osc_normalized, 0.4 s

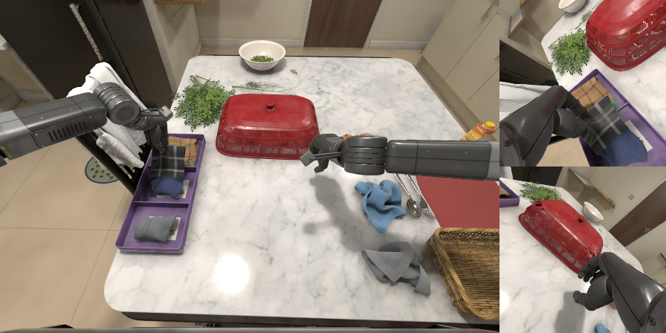R 466 -189 137, 11 1 -99, 99 10 11, 26, tips 15 27 124, 21 67 125, 4 68 125, -13 68 122, -28 70 110. L 542 275 119, -21 2 -98, -97 10 21, 0, tips 16 -38 124, 20 -52 126, 5 -52 126, -13 -47 122, -28 -49 109. Base. Head 0 52. Camera 79 0 640, 60 0 -80, 0 -100 0

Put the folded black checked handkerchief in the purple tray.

[0.000, 0.000, 0.000, 0.000, 0.000, 0.000, 0.47, 0.000, 0.000, 0.000, 0.000, 0.000, 0.000, 0.000, 0.000, 0.000, 0.000, 0.000, 0.000, 0.000, 0.000, 0.000, 0.145, -0.001, -0.077, 0.007, 0.057, 0.001, 1.00, 0.000, 0.000, 0.000, 0.000, 0.000, 0.000, 0.000, 0.000, 0.000, 0.000, 0.000, 0.000, 0.000, 0.000, 0.000, 0.000, 0.000, 0.000, 0.000, 0.000]
